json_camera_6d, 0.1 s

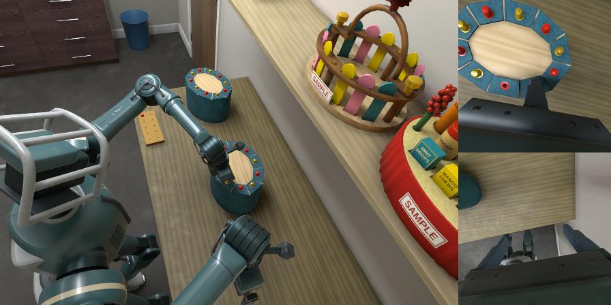R 15 269 641, -7 61 79, 33 76 -56, 110. L 0 92 1061, 25 50 83, 33 76 -56, 0. Base. Camera 1080, 7 -61 -79
{"right": {"position": [0.015, 0.269, 0.641], "rotation": [0.941, -0.221, 0.257, 0.331, 0.760, -0.559], "gripper": 0.110}, "left": {"position": [0.000, 0.092, 1.061], "rotation": [0.909, -0.415, -0.024, 0.333, 0.761, -0.557], "gripper": 0.000}, "base": [0.000, 0.000, 0.000]}

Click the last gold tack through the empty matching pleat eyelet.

{"right": {"position": [0.016, 0.268, 0.641], "rotation": [0.941, -0.220, 0.259, 0.332, 0.760, -0.559], "gripper": 0.110}, "left": {"position": [0.003, 0.082, 1.049], "rotation": [0.910, -0.414, -0.022, 0.332, 0.761, -0.558], "gripper": 0.000}, "base": [0.000, 0.000, 0.000]}
